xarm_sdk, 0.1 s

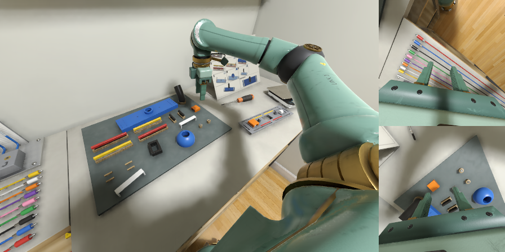R 582 -387 121, -2 -1 -100, -92 40 1, 54. L 459 354 159, 1 0 -100, -39 92 0, 43. Base. Head -37 44. Camera 210 -49 408, 57 -43 -70, -60 -80 0
right.set_servo_cartesian([582.3, -387.2, 120.8, 179.3, -0.8, -113.5])
right.set_gripper_position(417)
left.set_servo_cartesian([459.0, 354.2, 158.7, -179.7, 0.2, -157.3])
left.set_gripper_position(333)
base.move(0.0, 0.0, 0.0)
head.move(-36.8, 44.2)

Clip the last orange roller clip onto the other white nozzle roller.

right.set_servo_cartesian([599.0, -390.5, 94.2, 179.8, -1.0, -99.0])
left.set_servo_cartesian([458.9, 354.1, 158.7, -179.7, 0.2, -157.3])
base.move(0.0, 0.3, 0.0)
